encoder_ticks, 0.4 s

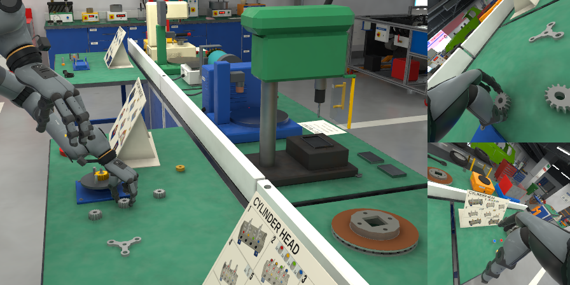R joints 84 104 -58 119 -97 88 -114, 480 -295 1255, 0 0 -100, 87 -50 0, 96, tips 17 -13 122, 29 106 123, 6 107 125, -18 107 121. L joints 9 64 -49 114 20 -40 47, 494 234 840, 0 0 -100, -95 31 0, 20, tips 15 -20 123, 26 -70 124, 6 -44 69, -13 -40 62. Torso joints 742. Base. Camera 756 -1211 1559, 2 94 -34, 100 -2 -1
3001,3230,1388,3402,942,3045,749,96,17,-13,122,29,106,123,6,107,125,-18,107,121,2151,2774,1493,3344,2278,1596,2580,20,15,-20,123,26,-70,124,6,-44,69,-13,-40,62,742,0,0,2048

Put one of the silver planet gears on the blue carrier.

3001,3231,1388,3402,942,3045,749,96,17,-13,122,29,106,124,6,107,125,-18,107,121,2154,2796,1501,3359,2300,1594,2576,6,18,-38,119,24,-53,120,6,-44,65,-13,-40,58,743,0,0,2048
